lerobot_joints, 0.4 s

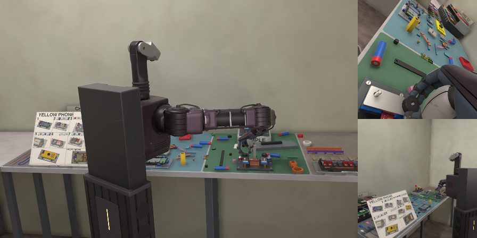R joints 87 43 -105 71 133 -66 -86, 524 -169 55, 0 0 -100, -16 99 0, 18, tips 13 24 104, 20 55 105, 6 53 105, -8 33 51, -17 33 46. Torso joints 614. Base. Camera -869 -995 669, 72 64 -26, 65 -76 -5
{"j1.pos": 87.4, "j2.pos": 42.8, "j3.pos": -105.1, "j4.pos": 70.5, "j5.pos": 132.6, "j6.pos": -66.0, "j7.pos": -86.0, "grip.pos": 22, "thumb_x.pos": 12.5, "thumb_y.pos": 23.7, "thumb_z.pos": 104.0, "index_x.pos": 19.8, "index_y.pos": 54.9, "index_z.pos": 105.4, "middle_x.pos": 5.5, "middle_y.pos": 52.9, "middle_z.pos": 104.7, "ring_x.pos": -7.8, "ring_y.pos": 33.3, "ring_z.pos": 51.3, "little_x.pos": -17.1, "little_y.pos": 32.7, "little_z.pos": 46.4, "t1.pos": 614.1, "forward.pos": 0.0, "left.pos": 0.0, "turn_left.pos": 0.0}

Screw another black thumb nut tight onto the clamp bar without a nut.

{"j1.pos": 87.7, "j2.pos": 44.8, "j3.pos": -105.4, "j4.pos": 73.9, "j5.pos": 131.6, "j6.pos": -61.5, "j7.pos": -80.2, "grip.pos": 3, "thumb_x.pos": 14.4, "thumb_y.pos": 35.1, "thumb_z.pos": 100.8, "index_x.pos": 18.8, "index_y.pos": 47.8, "index_z.pos": 103.4, "middle_x.pos": 5.4, "middle_y.pos": 49.0, "middle_z.pos": 103.3, "ring_x.pos": -8.7, "ring_y.pos": 34.2, "ring_z.pos": 48.3, "little_x.pos": -17.4, "little_y.pos": 33.8, "little_z.pos": 43.4, "t1.pos": 614.1, "forward.pos": 0.1, "left.pos": 0.0, "turn_left.pos": 0.0}
